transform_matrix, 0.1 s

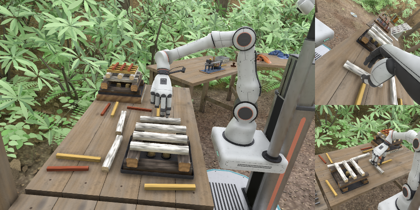R 477 -7 67, 0 1 -100, -3 100 1, 39, tips 21 36 176, 34 97 178, 9 97 178, -14 57 94, -30 56 84. Base. Camera 493 1058 600, 2 -91 -42, -100 -5 6
matrix: -0.999 -0.032 -0.005 0.477 -0.032 0.999 0.009 -0.007 0.004 0.009 -1.000 0.067; gripper: 0.039; thumb: 0.021 0.036 0.176; index: 0.034 0.097 0.178; middle: 0.009 0.097 0.178; ring: -0.014 0.057 0.094; little: -0.030 0.056 0.084
base: 0.000 0.000 0.000

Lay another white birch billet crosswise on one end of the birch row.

matrix: -0.999 -0.032 -0.004 0.477 -0.032 0.999 0.009 -0.007 0.004 0.009 -1.000 0.063; thumb: 0.022 0.037 0.176; index: 0.034 0.096 0.178; middle: 0.009 0.096 0.178
